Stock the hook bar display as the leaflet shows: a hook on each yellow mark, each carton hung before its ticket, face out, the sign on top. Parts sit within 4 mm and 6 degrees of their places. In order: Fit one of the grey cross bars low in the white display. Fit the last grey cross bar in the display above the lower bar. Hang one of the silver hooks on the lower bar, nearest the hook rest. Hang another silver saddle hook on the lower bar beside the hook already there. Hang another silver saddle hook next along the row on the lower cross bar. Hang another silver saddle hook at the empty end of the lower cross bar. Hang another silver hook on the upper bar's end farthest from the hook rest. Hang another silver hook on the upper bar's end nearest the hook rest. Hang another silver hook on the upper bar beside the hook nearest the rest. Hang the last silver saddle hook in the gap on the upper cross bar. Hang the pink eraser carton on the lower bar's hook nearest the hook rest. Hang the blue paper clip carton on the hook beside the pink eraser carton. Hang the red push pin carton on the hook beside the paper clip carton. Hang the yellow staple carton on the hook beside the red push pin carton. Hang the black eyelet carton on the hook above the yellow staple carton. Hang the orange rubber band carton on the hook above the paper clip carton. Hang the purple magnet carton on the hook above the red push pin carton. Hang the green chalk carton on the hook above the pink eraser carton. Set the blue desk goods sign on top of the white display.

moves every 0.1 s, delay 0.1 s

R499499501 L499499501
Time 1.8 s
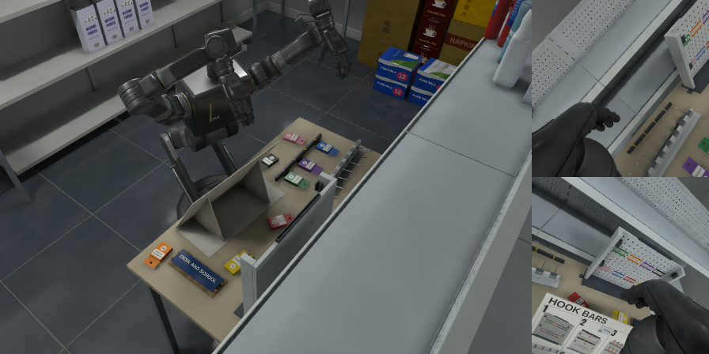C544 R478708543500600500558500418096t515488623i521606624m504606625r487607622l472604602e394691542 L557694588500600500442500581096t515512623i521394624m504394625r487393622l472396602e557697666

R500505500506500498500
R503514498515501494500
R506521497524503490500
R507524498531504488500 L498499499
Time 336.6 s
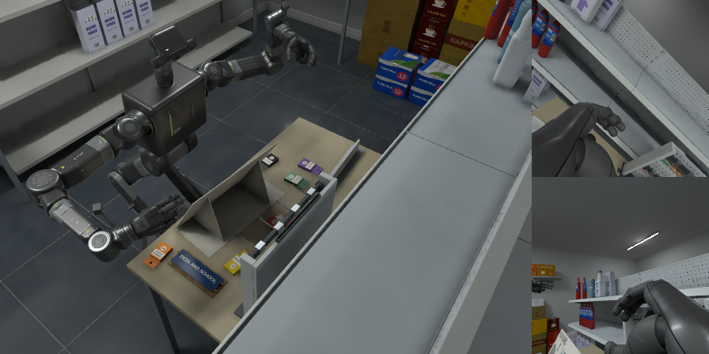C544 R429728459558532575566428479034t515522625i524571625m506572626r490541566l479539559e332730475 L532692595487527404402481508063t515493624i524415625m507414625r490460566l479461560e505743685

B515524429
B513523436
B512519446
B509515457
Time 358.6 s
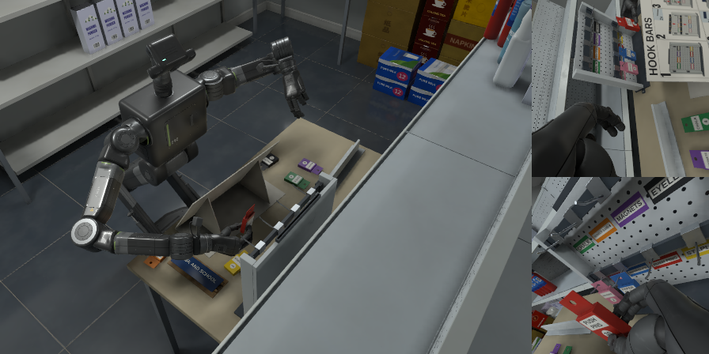C544 R482772467550525583583513446011t515533624i524559625m507559626r490543556l478542551e361764457 L531728577546589503508493599064t515493624i524414625m507414626r490460566l479461560e515728661

R505535473503506489500
R508534475503506488500
R510531479504505487500
R511525484503504489500
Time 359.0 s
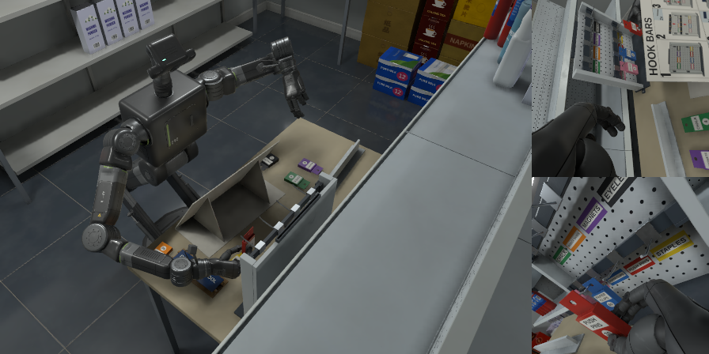C544 R483786456559513580580503440011t515533624i524559625m507559626r490543556l478542551e365778465 L531728577546589503508493599064t515493624i524414625m507414626r490460566l479461560e515728661

R507514492502503493500
R503505497
Rt503512497i499495499m499494498
hold
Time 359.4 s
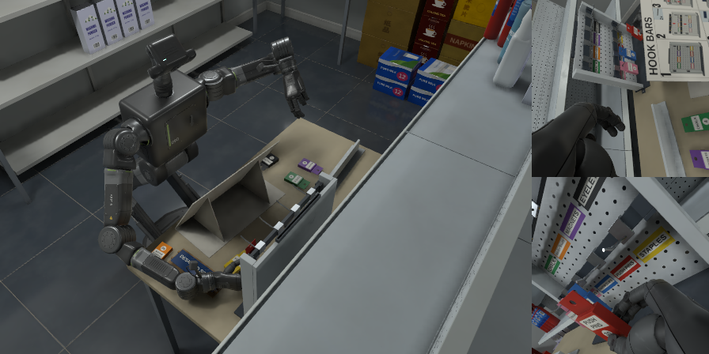C544 R487793451563504577578497437011t515533624i524559625m507559626r490543556l478542551e372787471 L532728577546589503508493599064t515493624i524414625m507414626r490460566l479461560e515728660

hold
R503492498499500503500
R507486495498499506500
R510485492498499506500
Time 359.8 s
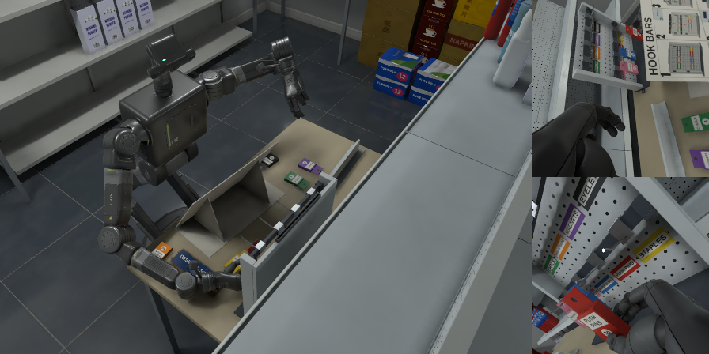C544 R487793451563505577578498437011t516533624i524560626m506559626r490543556l478542551e372786470 L531728577546589503508493599064t515493624i524414625m507414626r490460566l479461560e515728660

R510491493499499504500
R509497493
R509500493500500501500
R509503493t500512497i499493498
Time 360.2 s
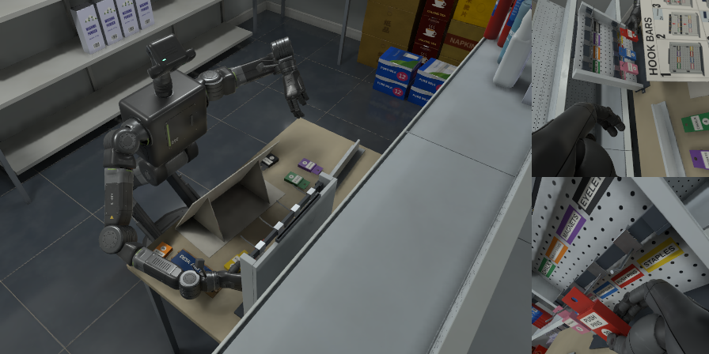C544 R491789448562510578578501438011t516533624i524560626m506559626r490543556l478542551e376781466 L531728577546589503508493599064t515493624i524414625m507414626r490460566l479461560e515728661

R509504493
R511503492
R512502491
R512501490
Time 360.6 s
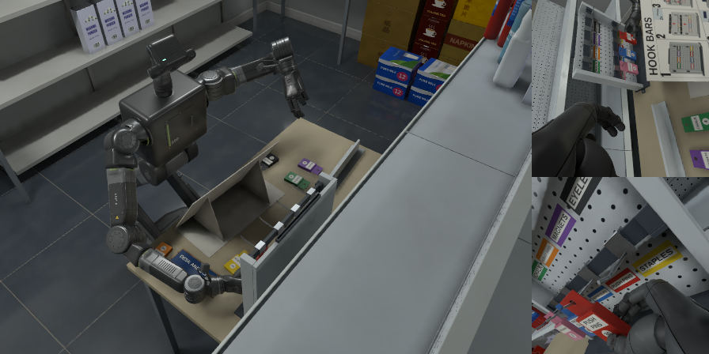C544 R495791445561511578578502438011t515533625i524559625m506559626r490543556l478542551e383781466 L531728577546589503508493599064t515493624i524414625m507414626r490460566l479461560e515728660

R509502492
hold
R500500499
hold
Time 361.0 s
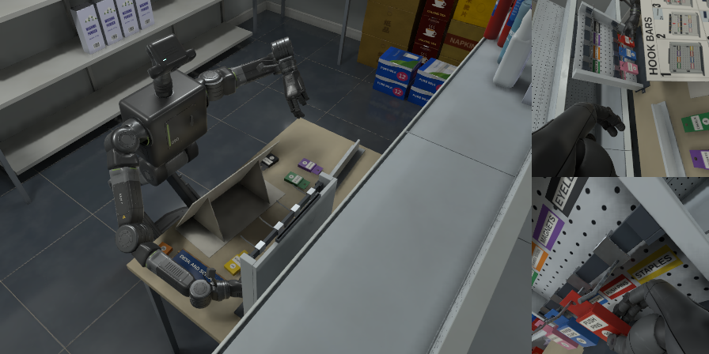C544 R499792442561511578578502438011t515533625i524559625m506559626r490543556l478542551e389780466 L532728577546589503508493599064t515493624i524414625m507414626r490460566l479461560e515728661

hold
hold
Rt501506498i499497499m500497499
Rt499500500i500499500m500499500
Rt500499500i500501500m500501500
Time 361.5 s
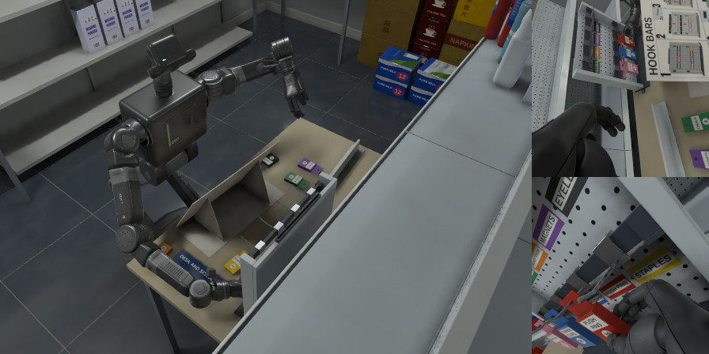C544 R499792442562511578578502438012t515532625i524559626m506559626r490543556l478542551e389780466 L531728577546589503508493599064t515493624i524414625m507414626r490460566l479461560e515728661

Rt500499500i500502500m500502500
Rt500498500i500503500m500503500
Rt500498500i500503500m500503500
Rt500493500i500508500m500508500r500500503l500498502
Rt500492499i500509499m500509499r500499504l501498503
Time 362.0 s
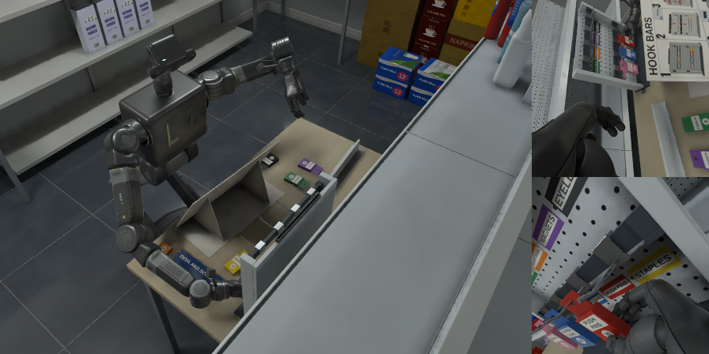C544 R499792442562511578578502438018t515530625i524562626m506562626r490543556l478542551e389780466 L531728577546589503508493599064t515493624i524414625m507414626r490460566l479461560e515728661

Ri499507500r500498507l501498506
hold
Rt500499500r500500503l500499503
Rr500500502l500500502
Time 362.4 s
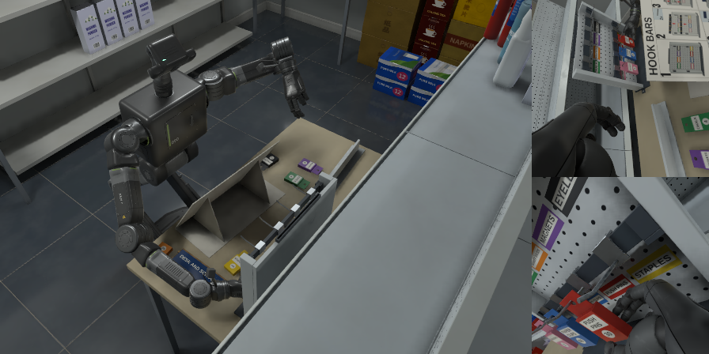C544 R499792442562511578578502438034t515522624i524571626m506571625r490541563l479539557e389780466 L531728577546589503508493599064t515493624i524414625m507414626r490460566l479461560e515728661

Rr500500502l500500502
hold
Rr500500502
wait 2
R499499500500503500500t500495500i500506500m500506500
R497499499500505500500t500489500i500511500m500511500
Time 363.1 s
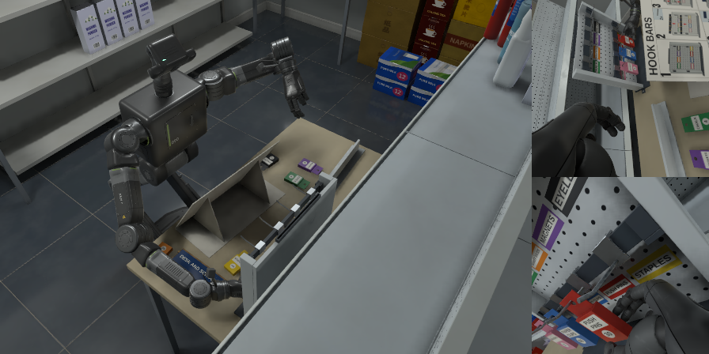C544 R499792442562511578578502438035t515522624i524571626m506571625r490541566l479539559e389780466 L531728577546589503508493599064t515493624i524414625m507414626r490460566l479461560e515728661

R496499498500507500500t500487500i500514500m500513500e485503499
R495498498500507500500m500509500
R496499499500507500500
R496499498500507500500
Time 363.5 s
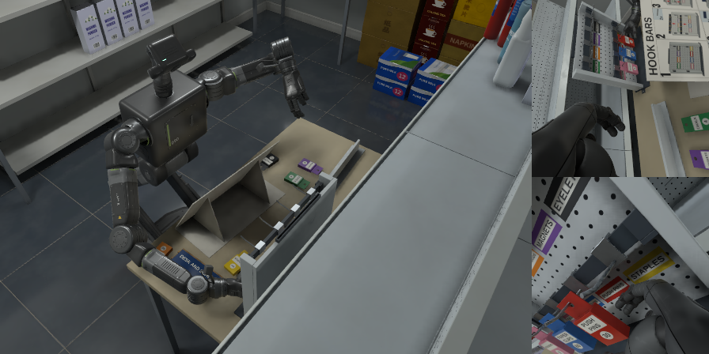C544 R498792441569511572572502431061t514509624i524585626m506585625r490541566l479539559e384781466 L531728577546589503508493599064t515493624i524414625m507414626r490460566l479461560e515728661

R497499498500507500500
R496498498500508499500
R496499498500508499500
R495499498500508500500
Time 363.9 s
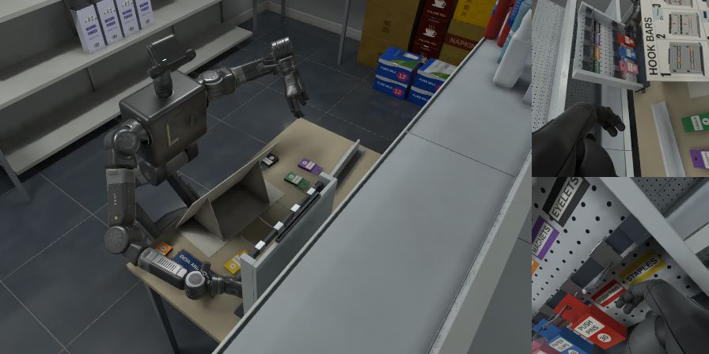C544 R497792440576511564565502424062t515508624i524586626m506585625r490541566l479539559e379782467 L531728577546589503508493599064t515493624i524414625m507414626r490460566l479461560e515728660

R496499498500507500500
R496499498500508500500
R495499499500508500500
R492498501500508500500
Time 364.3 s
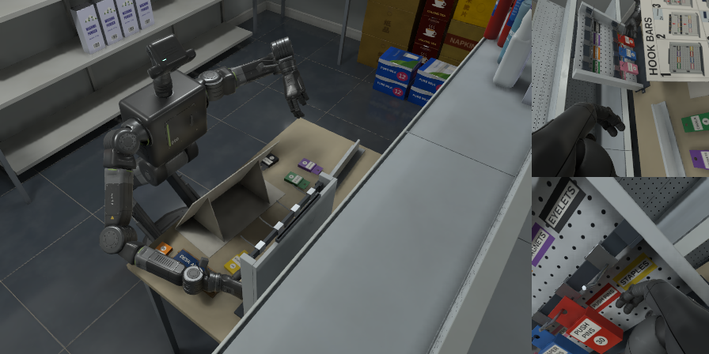C544 R496792438582511556556502417062t515508624i524586626m506585625r490541566l479539559e375783468 L531728577546589503508493599064t515493624i524414625m507414626r490460566l479461560e515728660

R484499508500507500500
R475498512500506500500
R468494508499501503500
R465490502499494506500
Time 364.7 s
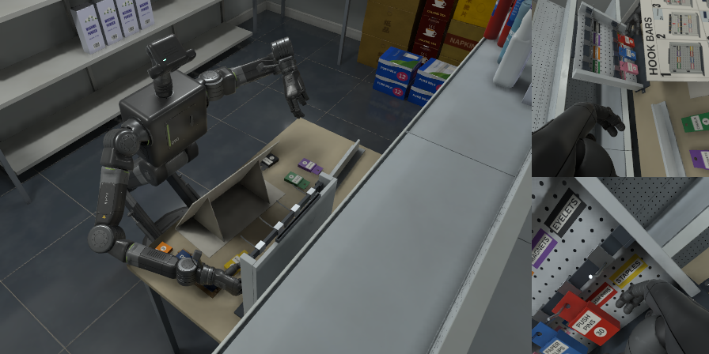C544 R489792441587511548548502412062t515508624i524586626m506585625r490541566l479539559e365782467 L531728577546589503508493599064t515493624i524414625m507414626r490460566l479461560e515728660

R467486508498488509500
R471485522497484512500e473455481
R479485536495484513500e480449480
R486487542494486513500e487452483
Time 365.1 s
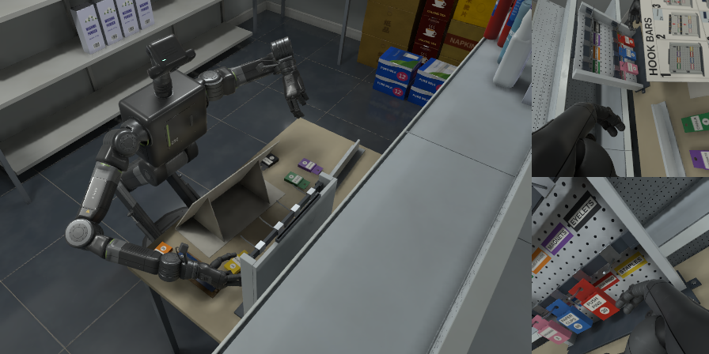C544 R477787447576524561561507421062t515508624i524586626m506585625r490541566l479539559e353769461 L531728577546589503508493599064t515493624i524414625m507414626r490460566l479461560e515728660

R491492537493489511500
R494495526493491509500
R497498513496495505500
hold
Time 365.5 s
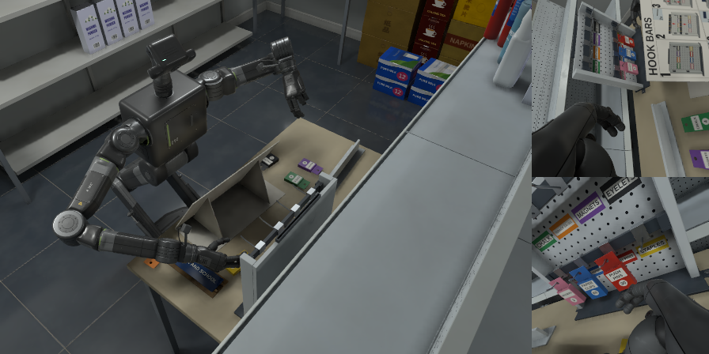C544 R473785460562540567570510430062t515508624i524586626m506585625r490541566l479539559e349753456 L531728577546589503508493599064t515493624i524414625m507414626r490460566l479461560e515728660

hold
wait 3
R500499501
R501499501
hold
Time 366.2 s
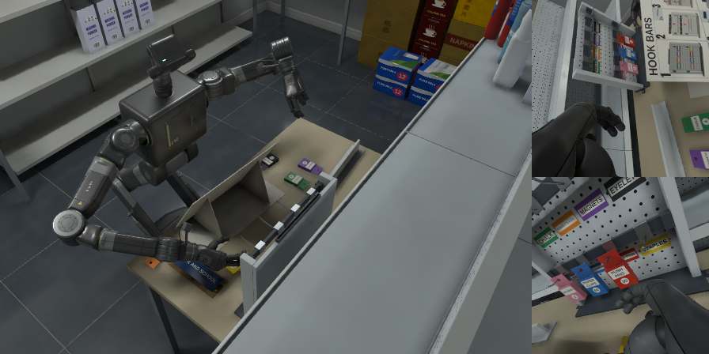C544 R473785460561540568571510430062t515508624i524586626m506585625r490541566l479539559e349753456 L531728577546589503508493599064t515493624i524414625m507414626r490460566l479461560e515728660

R500499500
hold
hold
B499498501
B498493503
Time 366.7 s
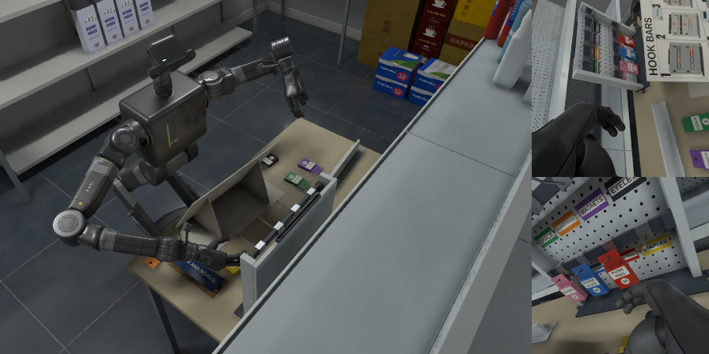C544 R473785461561540568571510430062t515508624i524586626m506585625r490541566l479539559e350753456 L531728577546589503508493599064t515493624i524414625m507414626r490460566l479461560e515728660

B496486505
R498499499500500500500 B493478508
B491470511
B489463514
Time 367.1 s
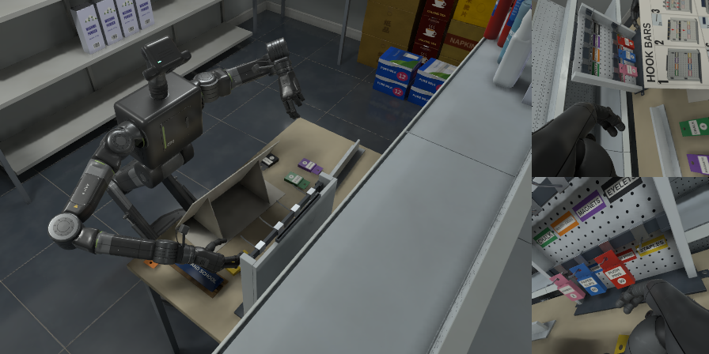C544 R470785458560541569572510431062t515508624i524586626m506585625r490541566l479539559e347753452 L526728575546589503506493600064t515493624i524414625m507414626r490460566l479461560e509728659

B487457516
R499500500 B486451518
B484445520
B483441522
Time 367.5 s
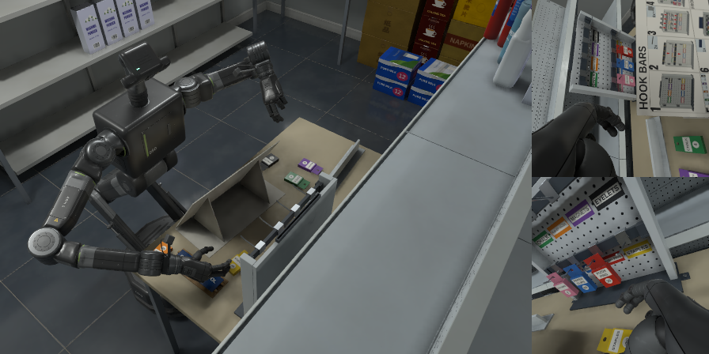C544 R459785450556541572575510435062t515508624i524586626m506585625r490541566l479539559e337753438 L509728570546589506501493600064t515493624i524414625m507414626r490460566l479461560e490728652

B482438523
B482435524
B481432525
B480431526
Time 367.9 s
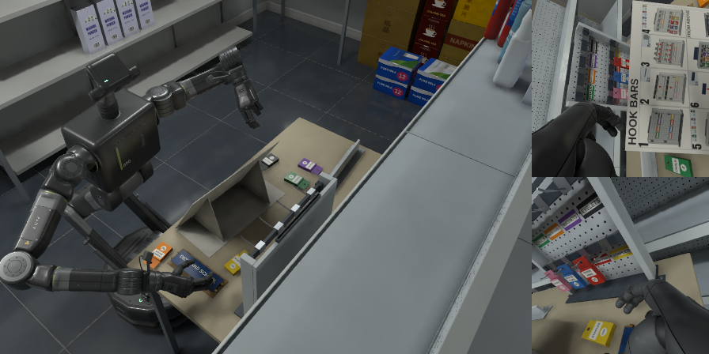C544 R445785437551541576580510441062t515508624i524586626m506585625r490541566l479539559e325753418 L487728560546589509494493600064t515493624i524414625m507414626r490460566l479461560e462728642

B480431526
B481432525
B481434524
B482437523
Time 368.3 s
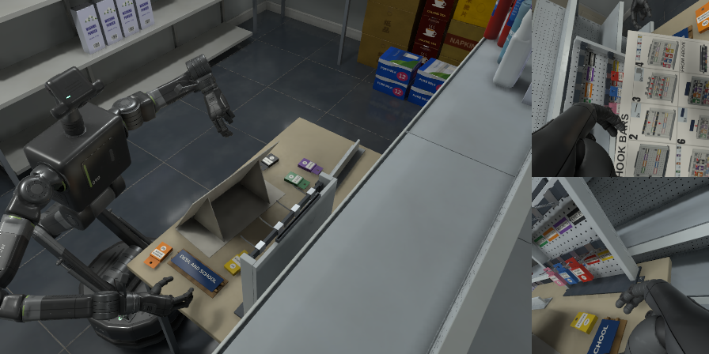C544 R431785422545541579584510447062t515508624i524586626m506585625r490541566l479539559e313753393 L462728548545588513486493599064t515493624i524414625m507414626r490460566l479461560e432728628

B483440522
B484443522
B485449520
B487455517
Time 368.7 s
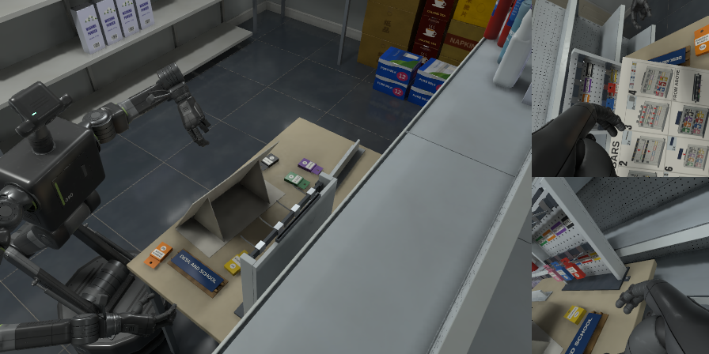C544 R420785408540540582588510453062t515508624i524586626m506585625r490541566l479539559e304753371 L443728536544588516479493598064t515493624i524414625m507414626r490460566l479461560e406728613

B488460514
B490466512
B492474510
B494482507
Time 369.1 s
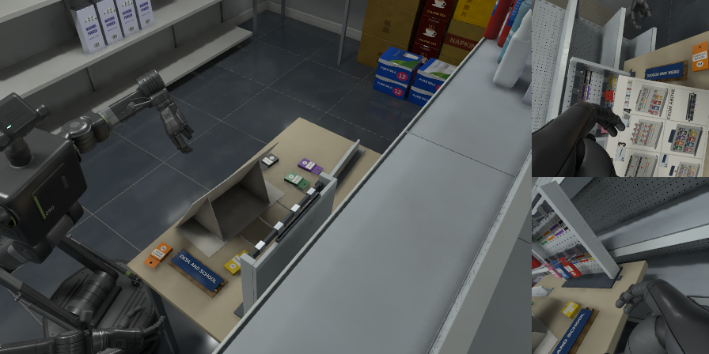C544 R413785399536540584590510457062t515508624i524586626m506585625r490541566l479539559e298753356 L431728528543588518475493597064t515493624i524414625m507414626r490460566l479461560e390728603

B497490504
hold
hold
hold
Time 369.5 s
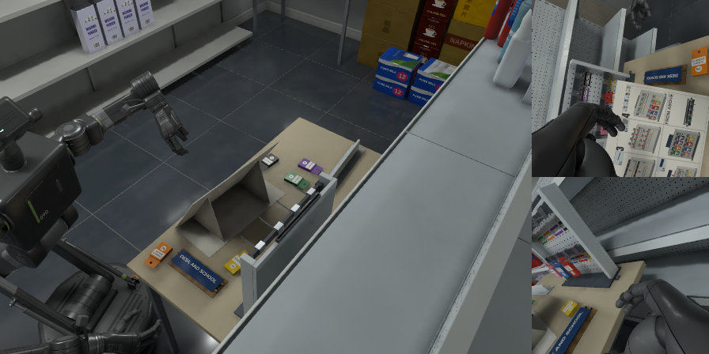C544 R412785397535541584590510457062t515508624i524586626m506585625r490541566l479539559e297752351 L428728526543588518474493596064t515493624i524414625m507414626r490460566l479461560e385728599

hold
hold
hold
hold
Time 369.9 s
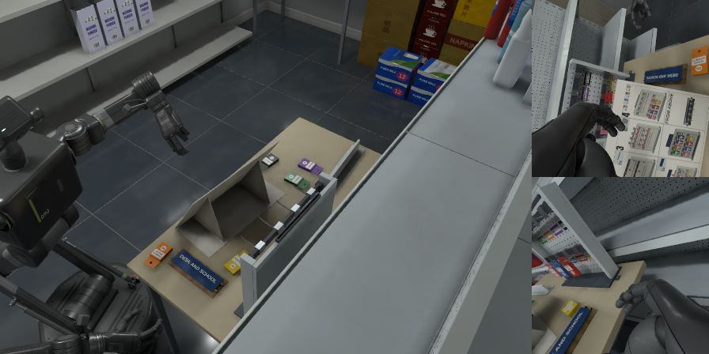C544 R412785397535541584590510457062t515508624i524586626m506585625r490541566l479539559e297753352 L428728526543589518474493596064t515493624i524414625m507414626r490460566l479461560e385728599

hold
R512500507496497502500
R525501514492495504500
R537503522489494506500
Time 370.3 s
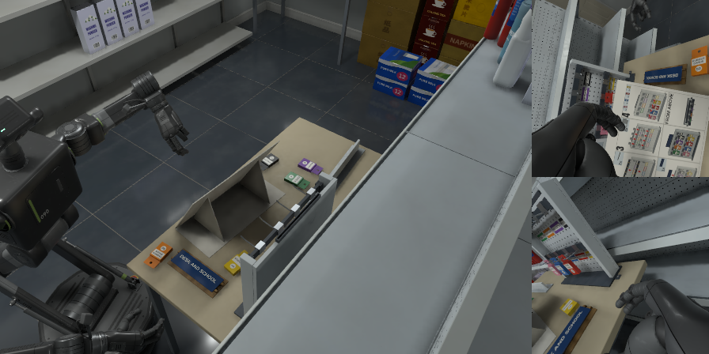C544 R415786399533544584591510459062t515508624i524586626m506585625r490541566l479539559e299753352 L428728526543588518474493596064t515493624i524414625m507414626r490460566l479461560e385728599

R542505528488495507500
R544505533487497508500
R543505536486500509500
R541505538485503509500
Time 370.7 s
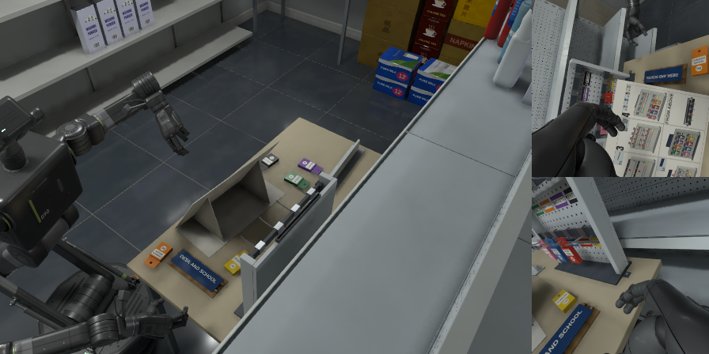C544 R431789410522560577592514463062t515508624i524586626m506585625r490541566l479539559e320754355 L429728526543589518474493596064t515493624i524414625m507414626r490460566l479461560e385728599

R539505540485505508500
R538505542484507506500
R537505544484509505500e556493541
R534506544484511504500e553492546
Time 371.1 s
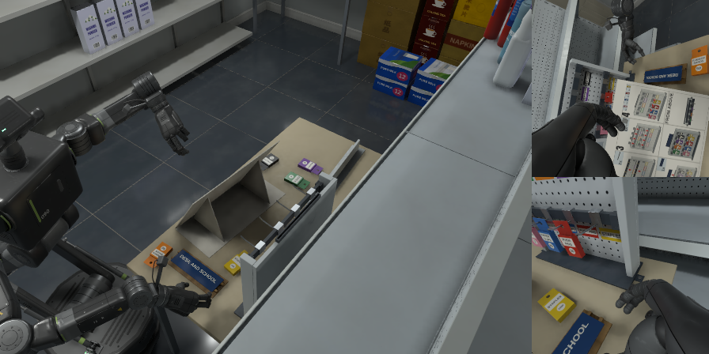C544 R447792425519576562588515454062t515508624i524586626m506585625r490541566l479539559e343752367 L429728526543589518474493596064t515493624i524414625m507414626r490460566l479461560e385728599

R531506544484512503500e549493552
R529507545485513501500e545496558
R526507544486513500500e539496562
R521507539488512500500e531498559
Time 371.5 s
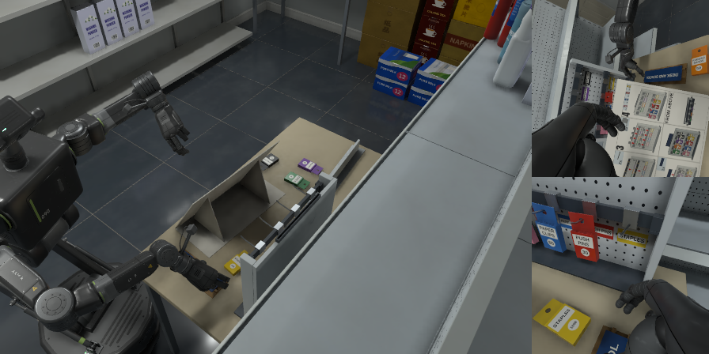C544 R460795442524588541578507438062t515508624i524586626m506585625r490541566l479539559e363749387 L429728526543589518474493596064t515493624i524414625m507414626r490460566l479461560e385728599

R516505532491510499500e522498551
R508504518
R502501507
R499499499500501500500
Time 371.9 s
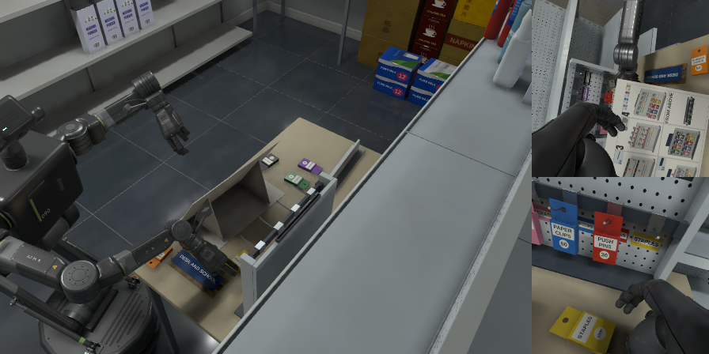C544 R466798453529591529571500430062t515508624i524586626m506585625r490541566l479539559e372749406 L429728527543589518474493596064t515493624i524414625m507414626r490460566l479461560e385728599

hold
hold
R502509503
R504518506
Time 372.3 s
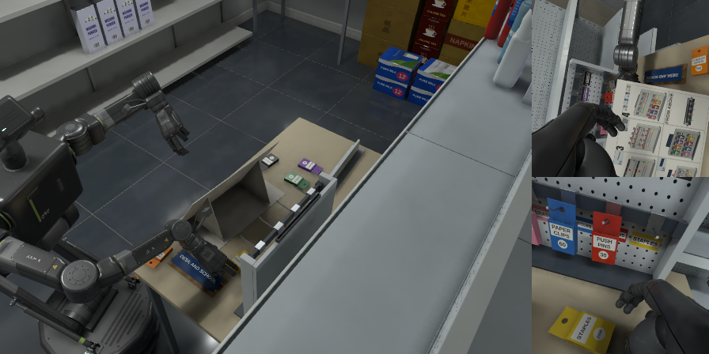C544 R466798453529591529571500429062t515508624i524586626m506585625r490541566l479539559e373749406 L429728526543589518474493596064t515493624i524414625m507414626r490460566l479461560e385728599

R505522507
R505517505
R504515505
R503513504501500500500
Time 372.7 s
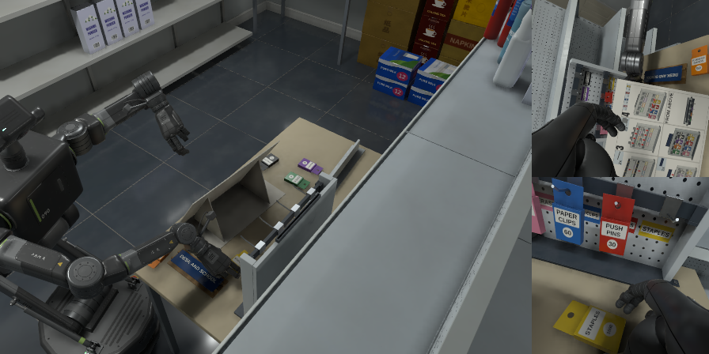C544 R469806455529591529571500429062t515508624i524586626m506585625r490541566l479539559e373752411 L429728526543589518474493596064t515493624i524414625m507414626r490460566l479461560e385728599

R502507502
R500502500
hold
Rm500502501
hold
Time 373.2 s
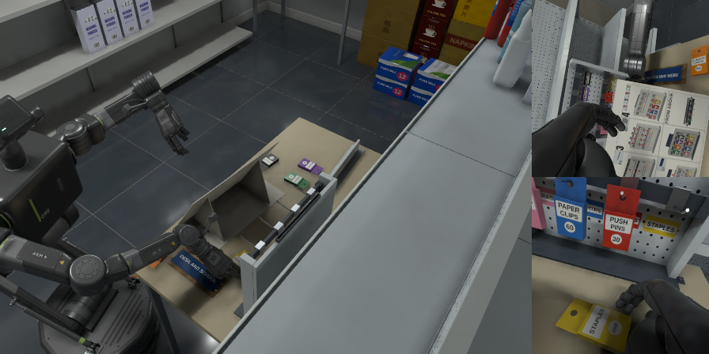C544 R470808456529591529571500429062t515508624i524586626m506585625r490541566l479539559e373754414 L428728526543589518474493596064t515493624i524414625m507414626r490460566l479461560e385728599

Rt500506500i500496500m500495501
Rt500505500
Rt500505500m500495500
Rt500504500i500496500m500495500
Rt500504500i500496500m500495500
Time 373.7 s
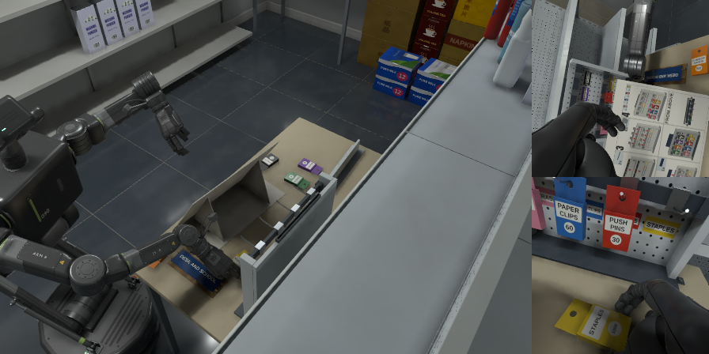C544 R470808456529591529571500429054t515513624i524582626m507582625r490541566l479539559e373754414 L429728526543589518474493596064t515493624i524414625m507414626r490460566l479461560e385728599

Rt500504500i500495500m500495500
R498500500t500504500i500495500m499495500
Rt500499500i500495500m499500500
Rt501503500i500498500m499499500r500500499
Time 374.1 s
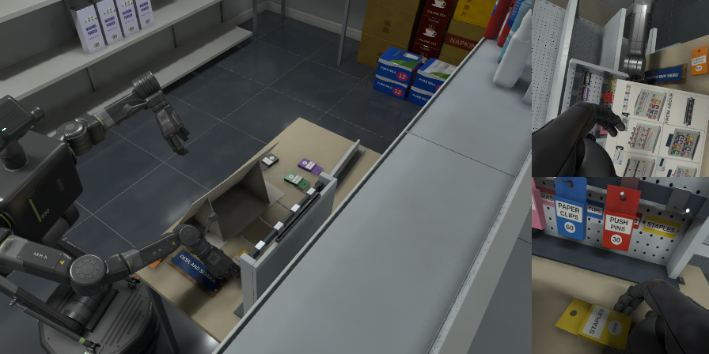C544 R470808456529591529571500429048t515516625i524578626m507579625r490541566l479539559e373754414 L429728526543589518474493596064t515493624i524414625m507414626r490460566l479461560e385728599

Rt501508499i500497499m500497499r500500497l500500498
Rt501513498i500496499m500495499l501500497
Rr500500497
Rt501512498i499493499m499494499r500500497l501501497
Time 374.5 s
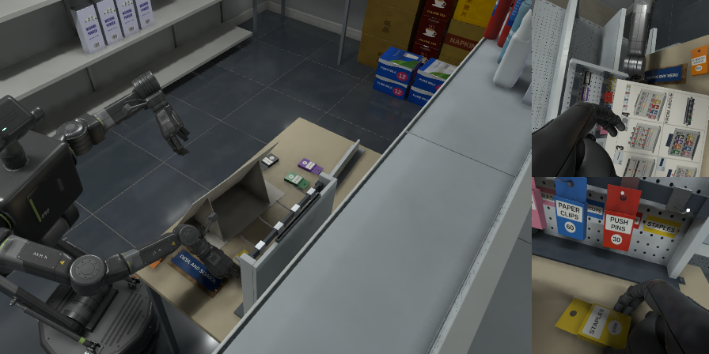C544 R470809456529591529571500429046t515517624i524577625m507578625r490541564l479539558e373754414 L429728526543589518474493596064t515493624i524414625m507414626r490460566l479461560e385728599

Rm499493499r500500497
Rr500500497l500500498
Rr500500497l500500498
hold
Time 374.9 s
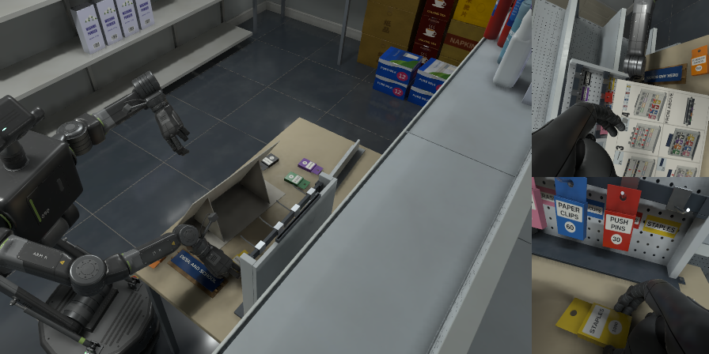C544 R470809456529591529571500429045t515517624i524577625m507578625r490541560l479540554e373754414 L429728526543589518474493596064t515493624i524414625m507414626r490460566l479461560e385728599

Rr500501497l500501498
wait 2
R498489499500499500500r499501499l500501499
R499478499500498498500
R500471497502496493500e498489481
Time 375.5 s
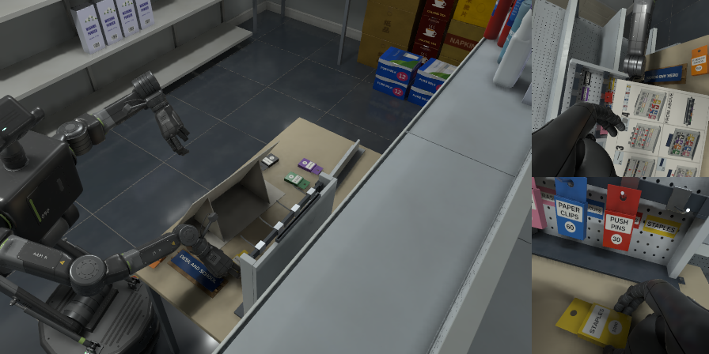C544 R470808456528591529571500430045t515517624i524577625m506577625r490542557l478541552e373754414 L429728526543589518474493596064t515493624i524414625m507414626r490460566l479461560e385728599

R500475495503493488500
R499481494502491484500
R497488495501489483500
R496494496500489483500
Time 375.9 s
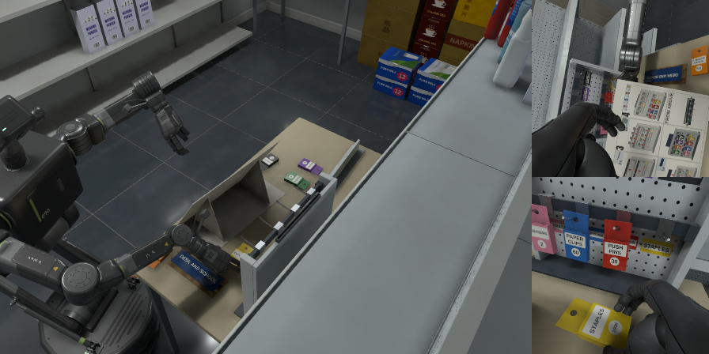C544 R470798455539586534576491436045t515517624i524577625m506577625r490542557l478541551e371752404 L428728526543589518474493596064t515493624i524414625m507414626r490460566l479461560e385728599

R495497496499489483500t500511498m500495499r500501499
R494500498498489484500
R493500498497490485500
R492500498497491486500e488515487
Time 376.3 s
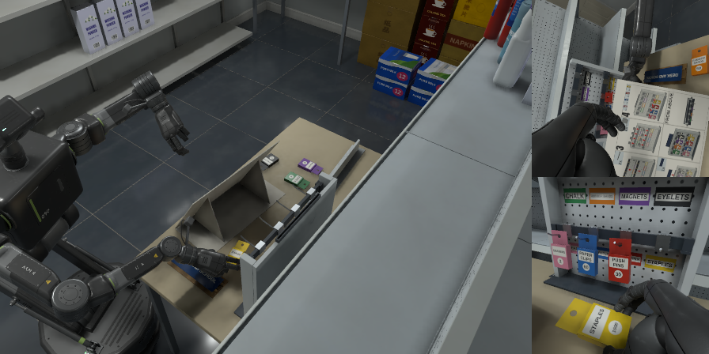C544 R470797454551576539581472448045t515517624i523577625m506577625r490543556l478541551e366757396 L429728526543589518474493596064t515493624i524414625m507414626r490460566l479461560e385728599

R492499497496492486500e488515489
R492497498496492486500e487515490
R492494498495492486500e486516492
R491491497495492485500e486515491
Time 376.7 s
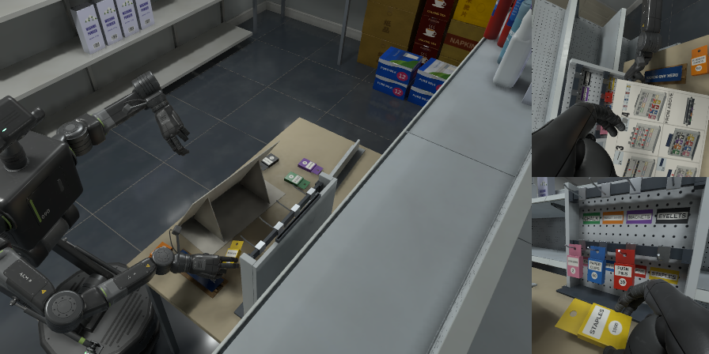C544 R467796453560568542579454460045t514517624i523577625m506577625r490543556l478541551e361763391 L429728526543589518474493596064t515493624i524414625m507414626r490460566l479461560e385728599

R490488497494493485500
R489483496494493485500
R490479496494494485500
R491477495495495486500
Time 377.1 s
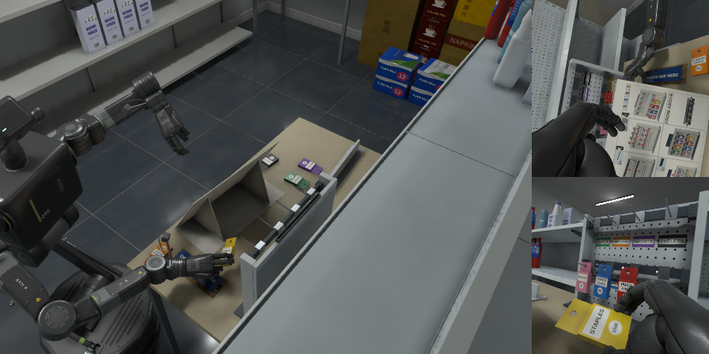C544 R464792453568559543572436472045t514517624i523577625m506577625r490543556l478541551e355768387 L429728526543589518474493596064t515493624i524414625m507414626r490460566l479461560e385728599

R492479496496495488500
R495485497497497492500
hold
hold
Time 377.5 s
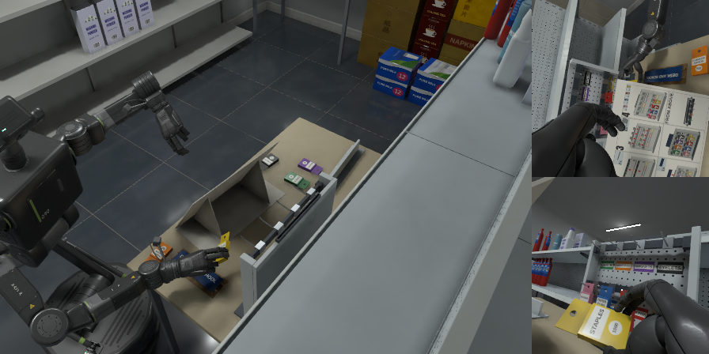C544 R461784451574550544562424481045t514517624i523577625m506577625r490543556l478541551e351771384 L429728526543589518474493596064t515493624i524414625m507414626r490460566l479461560e385728599

hold
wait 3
R498498499
hold
hold
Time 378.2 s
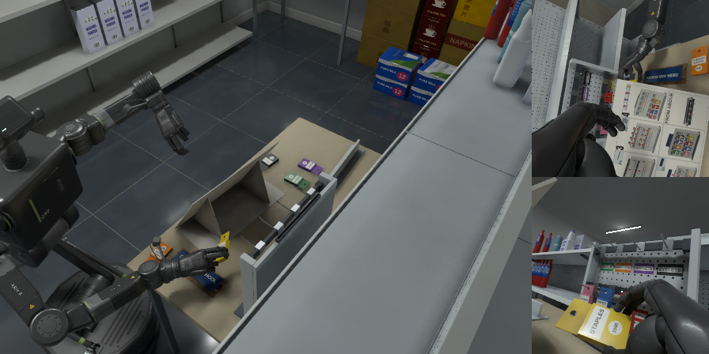C544 R461784451575550544562424481045t514517624i523577625m506577625r490543556l478541551e351771384 L429728526543589518474493596064t515493624i524414625m507414626r490460566l479461560e385728599

hold
R499496500e496506504 L498496499
R499488500e486519516 L497488500e503497496
R498478500e479524528 L497479500500500499500e504492494
